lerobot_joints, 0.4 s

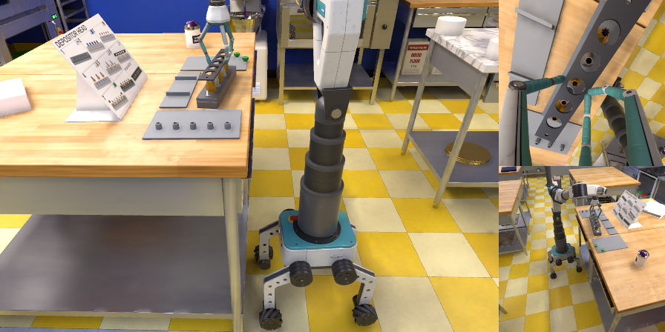R joints -25 118 24 124 -72 72 54, 369 -282 1012, -1 0 -100, -98 19 1, 42, tips 0 -44 198, 5 18 193, -6 18 193. Torso joints 360. Base. Camera 306 1061 1438, -2 -83 -56, -100 4 -2
{"j1.pos": -25.1, "j2.pos": 118.0, "j3.pos": 24.1, "j4.pos": 123.8, "j5.pos": -71.9, "j6.pos": 72.2, "j7.pos": 54.2, "grip.pos": 24, "thumb_x.pos": 0.0, "thumb_y.pos": -44.2, "thumb_z.pos": 198.3, "index_x.pos": 5.1, "index_y.pos": 17.9, "index_z.pos": 193.3, "middle_x.pos": -5.9, "middle_y.pos": 17.9, "middle_z.pos": 193.4, "t1.pos": 359.5, "forward.pos": 0.0, "left.pos": 0.0, "turn_left.pos": 0.0}

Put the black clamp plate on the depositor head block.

{"j1.pos": -28.4, "j2.pos": 118.0, "j3.pos": 23.0, "j4.pos": 123.5, "j5.pos": -74.3, "j6.pos": 68.7, "j7.pos": 54.3, "grip.pos": 15, "thumb_x.pos": 0.0, "thumb_y.pos": -6.7, "thumb_z.pos": 189.8, "index_x.pos": -4.7, "index_y.pos": -2.9, "index_z.pos": 186.6, "middle_x.pos": 4.0, "middle_y.pos": -2.9, "middle_z.pos": 186.1, "t1.pos": 359.6, "forward.pos": 0.1, "left.pos": -0.2, "turn_left.pos": 0.0}
